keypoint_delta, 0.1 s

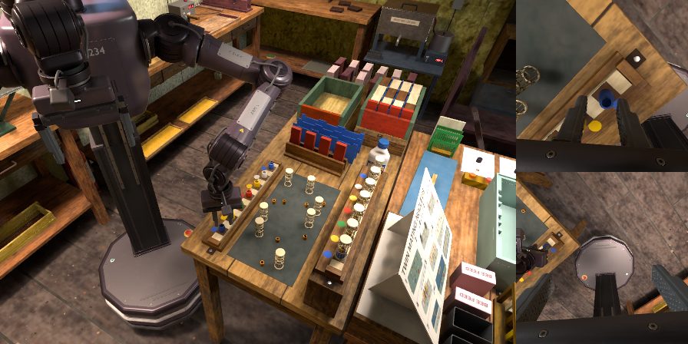R -286 369 465, 0 100 0, -90 0 -43, 110. L -92 780 630, 0 100 0, -98 0 -18, 32. Base. Camera 864, 1 68 74, 100 -2 0

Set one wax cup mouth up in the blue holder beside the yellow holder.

R500500500501500499501500499 L521497483510500496491500505 B500500500
